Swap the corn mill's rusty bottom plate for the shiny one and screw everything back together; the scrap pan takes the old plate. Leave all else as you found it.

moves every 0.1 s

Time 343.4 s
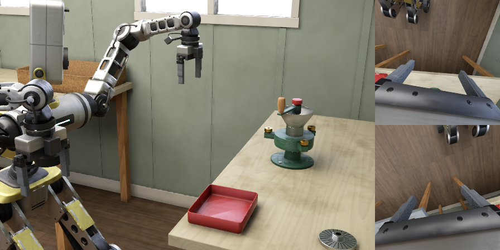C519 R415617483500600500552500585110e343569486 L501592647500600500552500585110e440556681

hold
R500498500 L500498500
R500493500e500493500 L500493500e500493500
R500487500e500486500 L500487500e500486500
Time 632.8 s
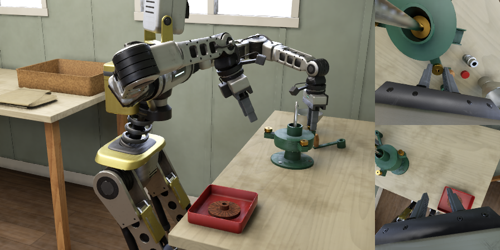C519 R542593538542591507515500401046e470546481 L610630623500600500504500600027e567566679

L500500500500555500500
L500500500500555500500e500500500
L500500500500554500500
L500500500500554500500
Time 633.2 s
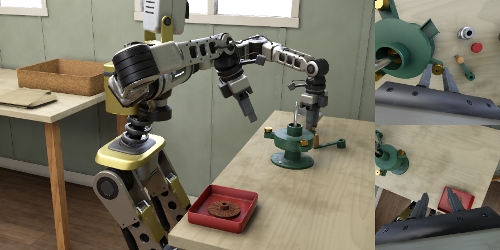C519 R542593538542591507515500401046e470546481 L610630623500600500569500572027e566567680

L500500500500555500500e501501499
L500500500500555500500
L500500500500555500500
L500500500500555500500e501502499
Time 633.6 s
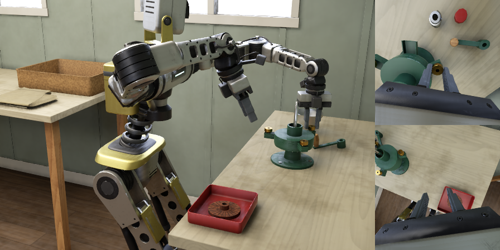C519 R542593538542591507515500401046e470546481 L610630623500600500599500486027e566568680

L500500500500555500500
L500500500501555500500
L500500500501555500500e500498499
L500500500500555500500
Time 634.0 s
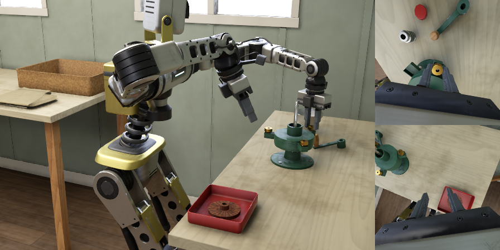C519 R542593538542591507515500401046e470546481 L610630623501600500556500417027e566569680

L500500500500555501500
L500500500501555501500
L500500500501554500500e501500498
L500500500500554500500
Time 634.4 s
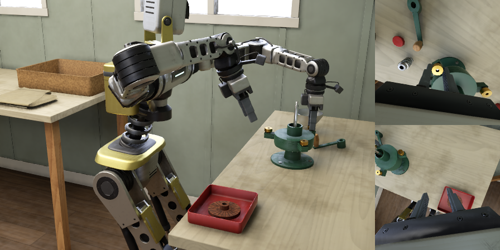C519 R542593538542591507515500401046e470546481 L610630623500600500476500403027e567570680

L500500500500551500500
L500500500500532500500
L500500500500511500500
hold
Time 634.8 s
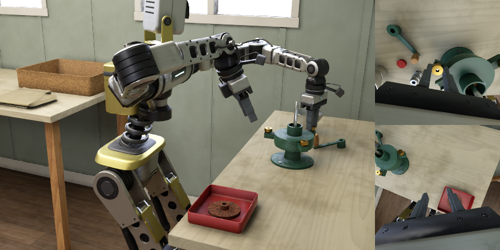C519 R542593538542591507515500401046e470546481 L610630623500600500433500426027e567570680

hold
L500500500500500500510
hold
hold
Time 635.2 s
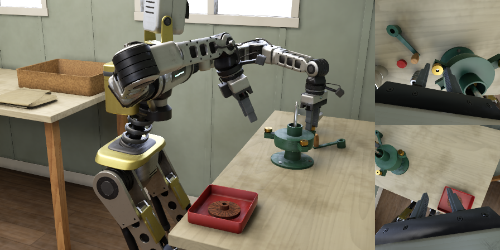C519 R542593538542591507515500401046e470546481 L610630623500600500433500426037e567570680

hold
L500500500500488500500e499496501
L500500500500466500500
L500500500500451500500
